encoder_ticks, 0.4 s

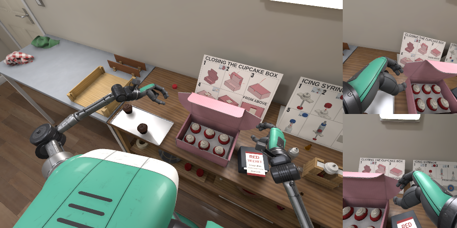R joints 16 71 -9 126 47 -40 71, 527 -229 248, 43 55 -72, 90 -25 35, 30, tips 15 25 125, 24 69 125, 6 69 126, -10 40 66, -21 39 60. L joints 44 73 -34 115 78 -43 67, 531 207 243, 17 -75 -65, -97 -23 2, 30, tips 15 -25 124, 23 -69 125, 7 -69 125, -10 -40 66, -21 -39 60. Torso joints 300. Base. Camera 32 -150 913, 51 33 -79, 47 -88 -7
2229,2859,1950,3484,2588,1592,2857,30,15,25,125,24,69,125,6,69,126,-10,40,66,-21,39,60,2545,2881,1659,3359,2941,1555,2811,30,15,-25,124,23,-69,125,7,-69,125,-10,-40,66,-21,-39,60,300,0,0,2048

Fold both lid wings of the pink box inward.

2430,2772,1830,3250,2910,1545,2621,30,15,25,125,24,69,125,6,69,126,-10,40,67,-21,39,60,2579,2788,1640,3285,2886,1558,2776,30,15,-25,124,24,-69,125,6,-69,125,-10,-40,66,-21,-39,59,299,0,0,2048
